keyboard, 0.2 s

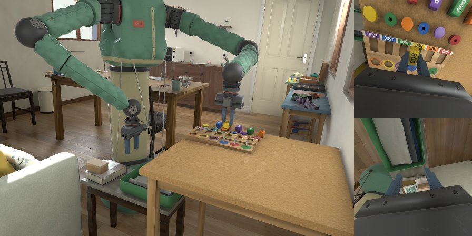R -195 511 1174, 0 100 0, -46 0 -89, 60. L 232 317 1060, 0 100 0, 89 0 -45, 21. Base. Camera 1151, 1 28 96, 100 -5 0

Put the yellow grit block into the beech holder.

L> d4 f10 s14 x5
